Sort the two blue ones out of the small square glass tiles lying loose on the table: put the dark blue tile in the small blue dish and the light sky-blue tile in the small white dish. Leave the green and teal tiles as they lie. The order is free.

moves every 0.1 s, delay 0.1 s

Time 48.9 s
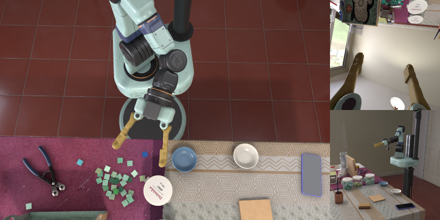C572 R490655269466532412593498463100e482612356

hold
R500500500497503493500
R500500500493507481500
R500500500488511468500
R500500500484515458500
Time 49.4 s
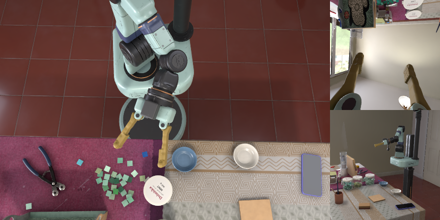C572 R490655269466532412588480458100e482612356

R499500500483517452500
R500500500482518450500
R500500500482518450500
R500500500482518451500
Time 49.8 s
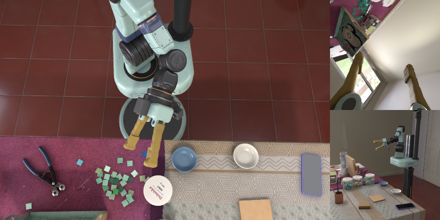C572 R490655269466532412542421455100e482612356

R499500500482518451500
R499500500482518451490
R496505499486516461500
R490513497494512476480
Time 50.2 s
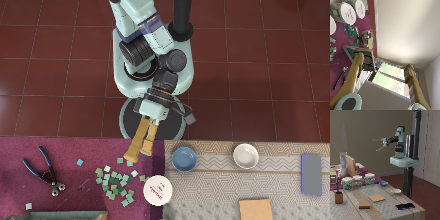C572 R490655269466532412472407477100e482612356

R483521495501509486500
R478528495503510489490
R475531496504512488500
R474533496504514487490
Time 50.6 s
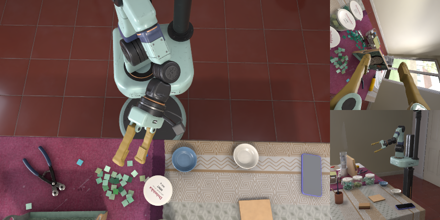C572 R483665267460539417449415484070e485611353

R474534497503514487500
R473535499503514487490
R473535500504513487500
R472536502506512487490
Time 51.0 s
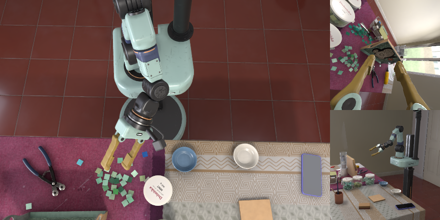C572 R472679267453551428432427493050e489612344

R474535503508511487500
R477531504510511487490
R481526505512509487500
R484523506512507486500
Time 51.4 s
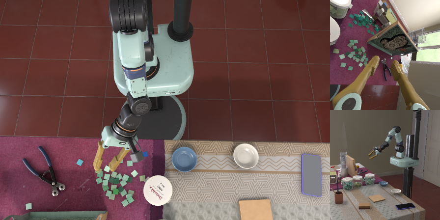C572 R462692268454567442418442497030e488613335

R486521506510505484500
R488520506507503482500
R488519504503501482500
R488518504498499483500
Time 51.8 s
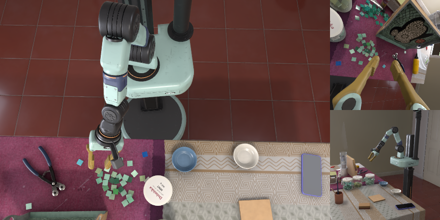C572 R456701270469583454407464497030e483614331

R492516505495499485500
R495512504494500491500
R493509502493503496500
R491508502492504499500
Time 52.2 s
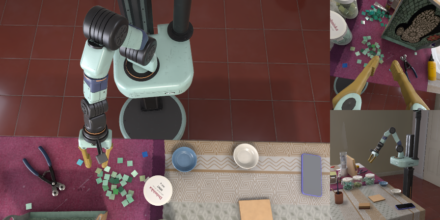C572 R453707272485584448402481498030e477616329

R489511503492506500500
R485517505491509502500
R479524508492514504500
R474529512497517505500
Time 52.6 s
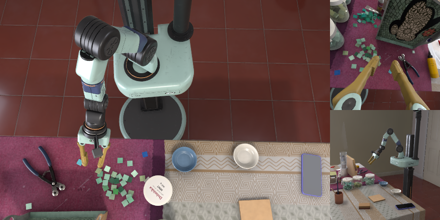C572 R447713273478577440402481511030e472619325

R473532514502518502500
R473534514503516495500
R474535513503514489500
R475535512502512486500
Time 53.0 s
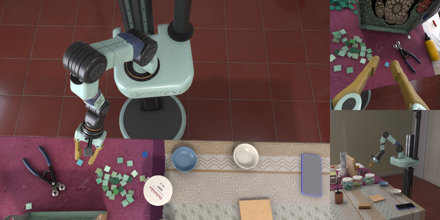C572 R436727279466578447407482533030e463629317

R478531510502510486500
R482526508501508488500
R487518505501506492500
R494509503
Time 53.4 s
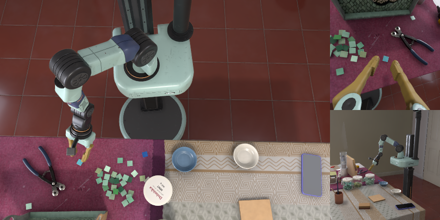C572 R428739283475584452411499545030e452639318

R498502501
hold
hold
R497508496500501500500
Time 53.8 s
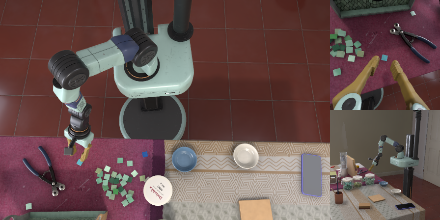C572 R427740283475585453411500547030e450640318

R494517492
R494522492
R496522494501500500500
R498520497
